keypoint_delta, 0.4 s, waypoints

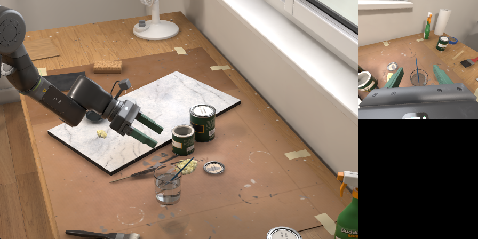R -72 896 1364, 84 51 -20, -15 -13 -98, 80. Camera 1098, 0 53 85, 100 1 0

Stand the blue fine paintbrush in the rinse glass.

R493483502504504530495496471
